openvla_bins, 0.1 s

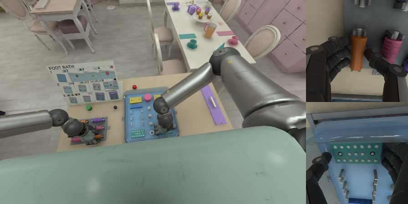R 81 181 730, 10 45 89, -99 16 3, 93, tips 0 -56 145, 23 54 147, 0 54 147, -23 54 147. L -374 227 727, 0 47 88, -13 -87 47, 23, tips 0 22 146, 23 -19 147, 0 -19 147, -23 -19 147. Base. Camera 782, 0 -47 -88

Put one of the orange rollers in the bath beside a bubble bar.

128 128 128 128 128 128 190 128 128 128 128 128 128 128 128 128 128 128 128 128 128 128 128 128 128 16 128 124 127 128 130 127 128 130 127 128 129 127 128 128 128
